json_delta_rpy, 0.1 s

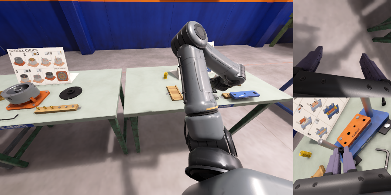R -37 -772 978, 15 -81 -57, -89 15 -44, 12. L 503 96 635, 23 -25 -94, -36 -92 16, 94. Base. Head -73 43. Camera 184 -79 1396, 21 -70 -68, -96 -29 0

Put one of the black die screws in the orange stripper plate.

{"right": {"position": {"x": 0.8, "y": -5.3, "z": 1.0}, "rotation": {"roll": -2.0, "pitch": 3.0, "yaw": 1.6}, "grip": 0.00}}
